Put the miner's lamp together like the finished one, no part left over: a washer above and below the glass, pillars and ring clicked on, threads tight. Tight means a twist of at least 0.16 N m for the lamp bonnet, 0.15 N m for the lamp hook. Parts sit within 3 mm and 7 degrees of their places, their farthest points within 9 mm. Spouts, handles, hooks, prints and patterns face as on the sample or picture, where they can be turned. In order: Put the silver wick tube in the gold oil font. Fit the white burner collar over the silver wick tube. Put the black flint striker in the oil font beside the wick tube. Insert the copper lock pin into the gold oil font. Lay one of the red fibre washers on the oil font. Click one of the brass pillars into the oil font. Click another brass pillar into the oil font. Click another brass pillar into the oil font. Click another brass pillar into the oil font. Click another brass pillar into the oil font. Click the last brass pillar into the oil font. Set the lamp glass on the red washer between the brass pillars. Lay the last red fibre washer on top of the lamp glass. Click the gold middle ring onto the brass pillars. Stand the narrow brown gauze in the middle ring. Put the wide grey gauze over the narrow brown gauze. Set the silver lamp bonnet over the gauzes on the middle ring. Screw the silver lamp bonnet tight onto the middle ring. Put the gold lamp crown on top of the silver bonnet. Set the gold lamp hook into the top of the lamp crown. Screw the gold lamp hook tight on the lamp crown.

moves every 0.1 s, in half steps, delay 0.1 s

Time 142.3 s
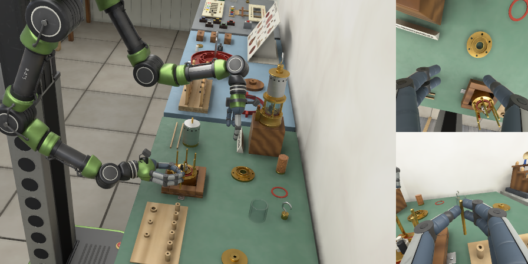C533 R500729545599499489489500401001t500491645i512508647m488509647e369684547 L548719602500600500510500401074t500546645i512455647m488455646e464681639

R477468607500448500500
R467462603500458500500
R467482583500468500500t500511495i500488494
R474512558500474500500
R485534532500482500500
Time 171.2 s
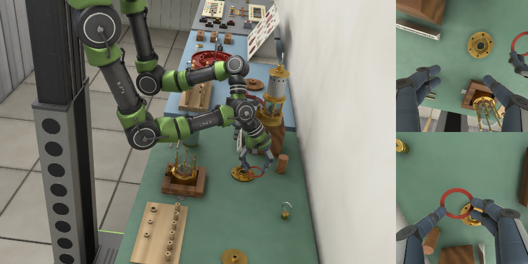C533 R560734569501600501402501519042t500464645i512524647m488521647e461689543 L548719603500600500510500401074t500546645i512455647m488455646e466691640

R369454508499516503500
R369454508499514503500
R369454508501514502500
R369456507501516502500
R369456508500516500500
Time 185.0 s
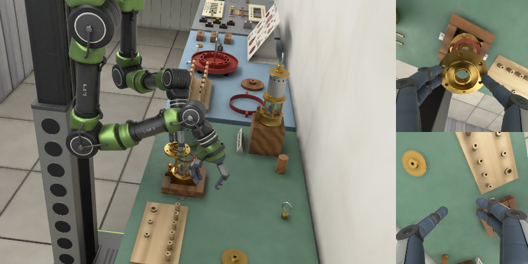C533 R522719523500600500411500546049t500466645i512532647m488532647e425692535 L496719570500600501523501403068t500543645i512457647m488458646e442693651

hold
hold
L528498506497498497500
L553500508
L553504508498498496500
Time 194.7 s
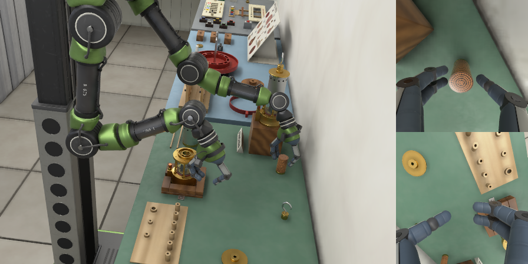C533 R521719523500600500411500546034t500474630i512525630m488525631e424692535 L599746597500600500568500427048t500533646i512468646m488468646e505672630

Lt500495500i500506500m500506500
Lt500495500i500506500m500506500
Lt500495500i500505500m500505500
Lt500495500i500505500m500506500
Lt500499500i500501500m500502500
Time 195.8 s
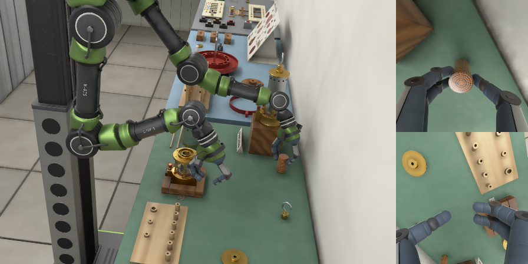C533 R522719523500600500411500546034t500474630i512525630m488525631e424692535 L599744597500600500568500427030t500524645i512477647m488477647e504672630

L458426492500508500500
L425428481500512500500
L399438475500512500500
L381450469501512502500
L376454467501512502500
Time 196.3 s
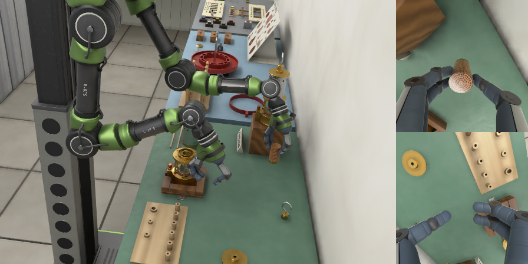C533 R521719523500600500411500546034t500474630i512525630m488525631e424692535 L584730593501600500563499422030t500524645i512477647m488477647e490682631

L376456467501514502500
L376456467501514502500
L374458468501512502500
L374458468501512502500
L374456468500512500500
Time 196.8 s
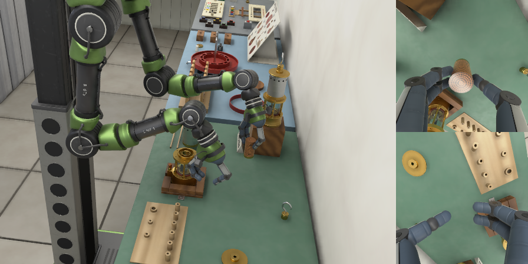C533 R522719523500600500411500546034t500474630i512525630m488525631e424692535 L557720586501600500555500416030t500524645i512477647m488477647e471689633

L375456465498512501500
L375456465499512503500
L376458467499512503500
L376458467501514502500
L376458467501514502500
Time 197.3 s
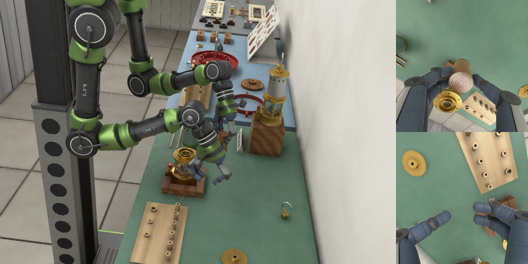C533 R522719523500600500411500546034t500474630i512525630m488525631e424692535 L533712579501600500548500412030t500524645i512477647m488477647e460692636

L376456467501512502500
L379460468498512501500
L393480473498512501500
L413506478501512502500
L447526487501510502500
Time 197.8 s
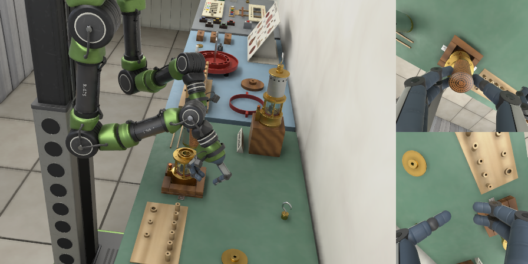C533 R521719523500600500411500546034t500474630i512525630m488525631e425692535 L508705572501600500539499408030t500524645i512477647m488477647e450693641

L474534494
L491526499
hold
hold
L498500501
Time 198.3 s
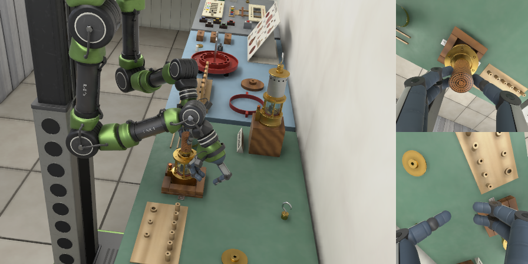C533 R522719523500600500411500546034t500474630i512525630m488525631e425692535 L504710571500600500536500407030t500524645i512477647m488477647e446693645

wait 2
L500504500
L500508500503500501500
L500512500
L498512501
L498512501
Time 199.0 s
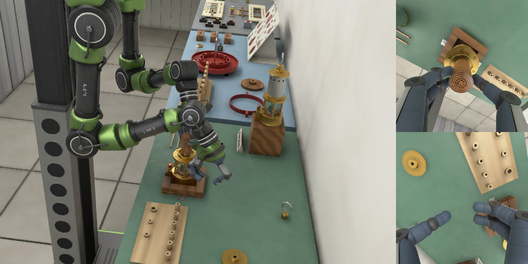C533 R522719523500600500411500546034t500474630i512525630m488525631e425692535 L504712571500600501536501407030t500524645i512477647m488477647e447693645

L498512501
L498510501
L496508502
hold
hold
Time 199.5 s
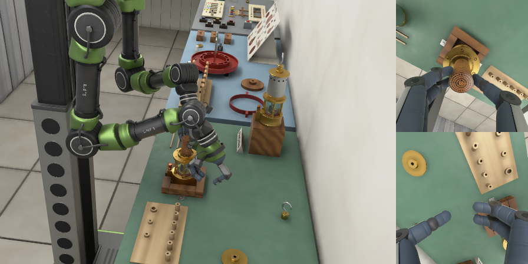C533 R522719523500600500411500546034t500474630i512525630m488525631e425692535 L504714571500600501536501407030t500524645i512477647m488477647e446693646

L498500501
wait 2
L498498501t500496499i500504499m500504499
L498494501t500501500i500501500m500500501
Lt500502500i500498500m500498500
L498494501t500502500i500497500m500497500
L498484501t500503500i500496500m500496500
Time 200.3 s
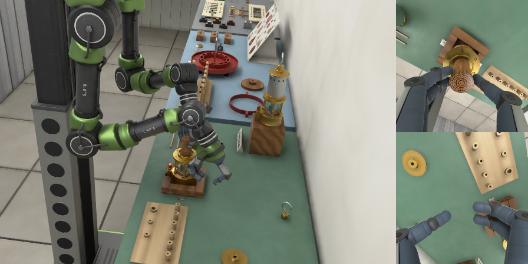C533 R522719523500600500411500546034t500474630i512525630m488525631e425692535 L504714571500600501536501407034t500526645i512476647m488475647e446693645

L496470502t500504500i500496500m500496500
L496462502t500502500
L498464501t500501500m500498499
L498476501
hold
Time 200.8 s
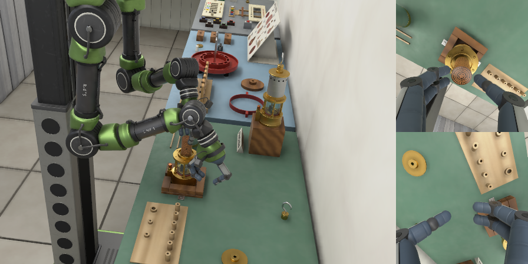C533 R522719523500600500411500546034t500474630i512525630m488525631e425692535 L504708571500600501536501407041t500530645i512471647m488471647e448693643

hold
hold
L498478501t500504500i500496500m500496500
L498458501t500509500i500492500m500492500
L498428501t500508500
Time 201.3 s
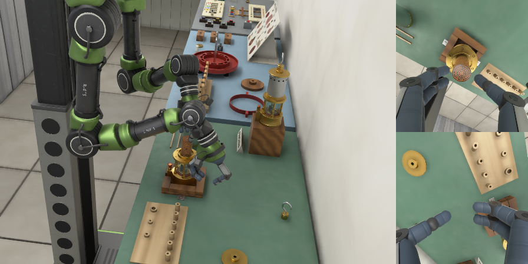C533 R522719523500600500411500546034t500474630i512525630m488525631e425692535 L504705571500600501536501407045t500532645i512469647m488469647e449693643

L500410504500502500500
L507402521500504500500
L515412541
L529460570500504500500
L540512592500504500500
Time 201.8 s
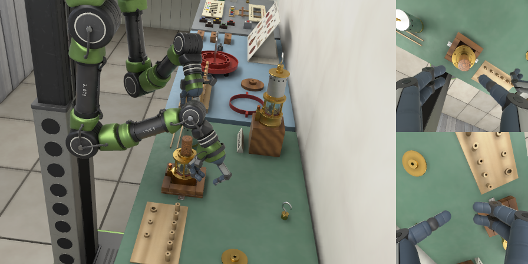C533 R522719522500600500411500546034t500474630i512525630m488525631e425692535 L506687575500600501535501406058t500538645i512464647m488463646e456692634

L549546608
L555554613
L561542617500498500500
L566526618500494500500
L568508617502492499500
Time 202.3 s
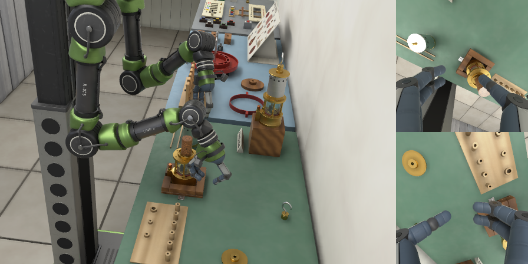C533 R521719523500600500411500546034t500474630i512525630m488525631e424692535 L518695598499600500534500406058t500538645i512464647m488463646e451693642

L570494616502490499500
L572482617502488499500
L572474617502486499500
L576470616501486497500
L579468612500486496500
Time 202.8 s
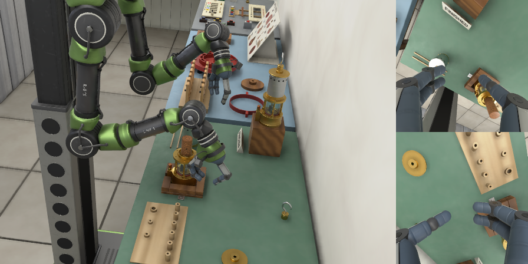C533 R522719523500600500411500546034t500474630i512525630m488525631e425692535 L534693623499600500541500409058t500538645i512464647m488463646e459692643

L583468611498484494500
L585466612497482493500
L585468612499482492500
L585468612500484494500
L584472608501486497500
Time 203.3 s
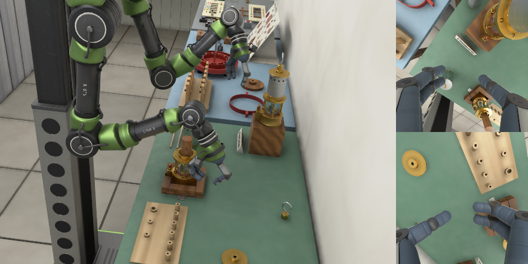C533 R522719523500600500411500546034t500474630i512525630m488525631e424692535 L554686649504600498553496415058t500538645i512464647m488463646e479687652

L586476603503488501500
L588484587504492505500
L596490571505494507500
L610494546503494507500
L622500523502492504500
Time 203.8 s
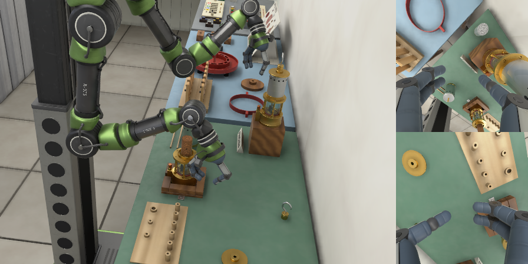C533 R522719523500600500411500546034t500474630i512525630m488525631e424692535 L573683667500600499558499419058t500538645i512464647m488463646e494679659

L629514503502492499500
L626534491501492497500
L609562487501492497500
L590588487501492497500
L561614490501492497500
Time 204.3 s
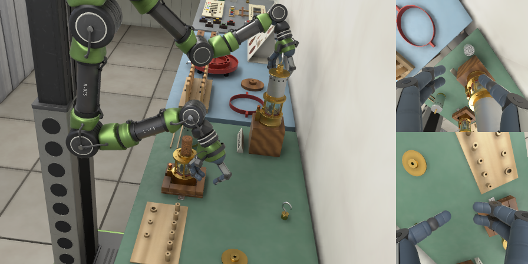C533 R522719523500600500411500546034t500474630i512525630m488525631e424692535 L601692668498600500564501423058t500538645i512464647m488463646e512665661

L536628492500494496500
L515638494501494497500
L502640495501494497500
L498632496501494497500
L497618497501494497500
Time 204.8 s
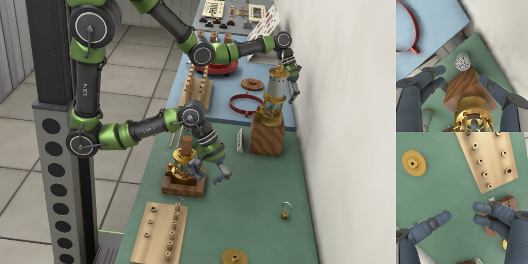C533 R521719523500600500411500546034t500474630i512525630m488525631e424692535 L606721667499600500567501426058t500538645i512464647m488463646e510667660

L497592497
L495564498
L497534497
L497514499
hold
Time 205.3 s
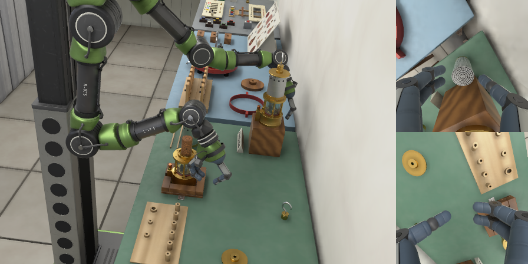C533 R522719523500600500411500546034t500474630i512525630m488525631e424692535 L606735667499600500568500427058t500538645i512464647m488463646e510667660

L497498499
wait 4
L497496497
hold
hold
L497498499
hold
hold
L494504492499498498500
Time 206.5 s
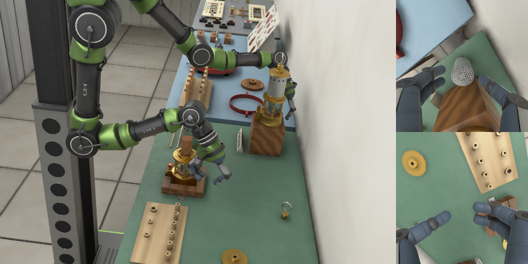C533 R522719523500600500411500546034t500474630i512525630m488525631e424692535 L606735667500600500568500427058t500538645i512464647m488463646e510667660

L489514485
L489538485
L494552490
L496546495
hold
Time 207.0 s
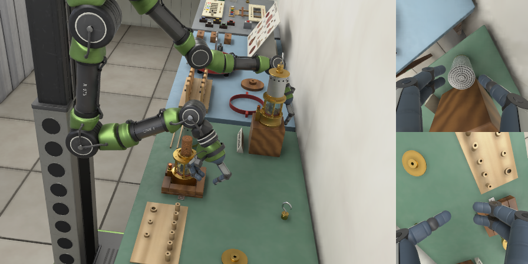C533 R521719523500600500411500546034t500474630i512525630m488525631e424692535 L604741665500600500569500428058t500538645i512464647m488463646e509668659

hold
hold
hold
Lt500495500i500505500m500505500
L497498499
Lt500495500i500505500m500505500
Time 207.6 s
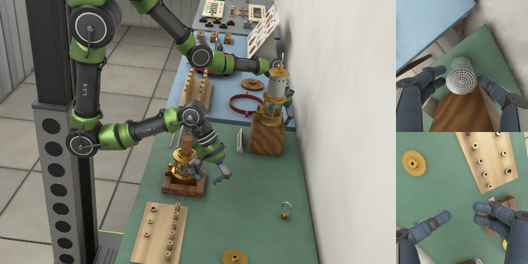C533 R522719523500600500411500546034t500474630i512525630m488525631e424692535 L604743665500600500569500428051t500535646i512467647m488466647e510668659

Lt500495500i500506500m500505500
Lt500495500i500506500m500505500
Lt500495500i500506500m500505500
Lt500499500i500501500m500505500
Lt500499500i500502499m500501500
Lt500495499i500504499m500502500
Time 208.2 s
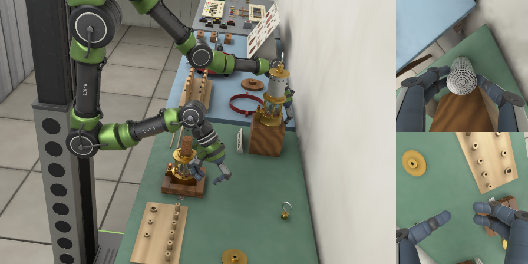C533 R522719523500600500411500546034t500474630i512525630m488525631e424692535 L605743665500600500569500428042t500531646i512472647m488472647e510668659

Lt500491498i500507498m500504499
L497488499m500505499
L497472499500498500500t500492498i500508498m500506498
L497444499500494500500
L498416501500488500500
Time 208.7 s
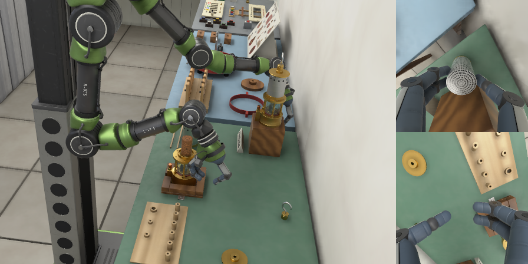C533 R522719523500600500411500546034t500474630i512525630m488525631e424692535 L605741665500600500569500428040t500529645i512472647m488472646e509668659

L497392499500484500500
L497378499500482500500
L497368499500480500500
L496364500500478500500
L491364499500478500500
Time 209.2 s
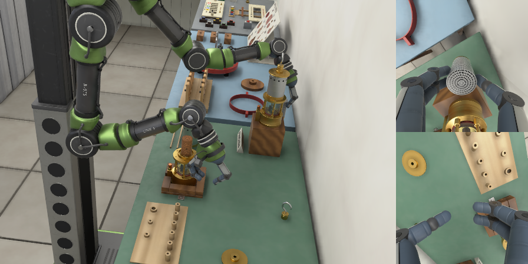C533 R522719523500600500411500546034t500474630i512525630m488525631e424692535 L605717665501600500578499437040t500529645i512472647m488472646e506671658

L484364498501476502500
L469370498499474503500
L450376495499472503500
L427394491500472500500
L402418488500472500500
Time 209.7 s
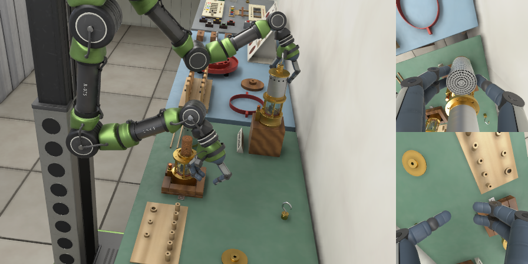C533 R522719523500600500411500546034t500474630i512525630m488525631e424692535 L597687664501600500589499455039t500529645i512472647m488472646e506671657

L382446486500474500500
L369472482501478502500
L367490477501482502500
L366502469
L370506458499500503500
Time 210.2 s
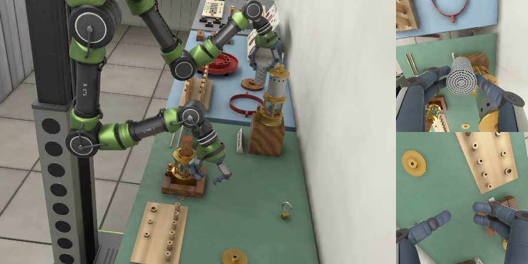C533 R521719523500600500411500546034t500474630i512525630m488525631e424692535 L571680660501600500595499470039t500529645i512472647m488472646e491682653

L374506446499512503500
L383506431499524503500
L391506419501534502500
L399508408501544502500
L407508400501552502500
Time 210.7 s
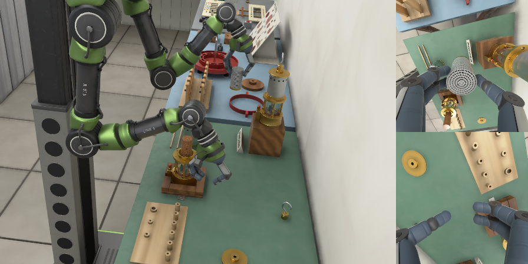C533 R522719523500600500411500546034t500474630i512525630m488525631e424692535 L548681648501600500590499457039t500529645i512472647m488472646e476688648

L413506393499556503500
L417504389499556503500
L423502387498552501500
L426500383498546501500
L430496382498542501500
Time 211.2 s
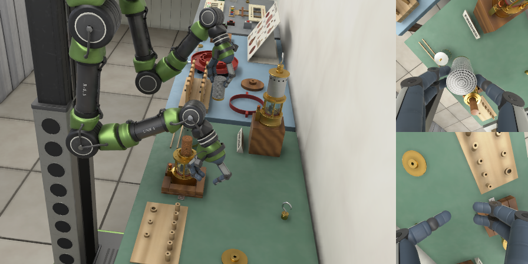C533 R522719523500600500411500546034t500474630i512525630m488525631e425692535 L529681622501600500566500424039t500529645i512472647m488472646e463692642

L433494379498536501500
L436492377498532501500
L438490376498528501500
L440488375498528501500
L442488375498526501500
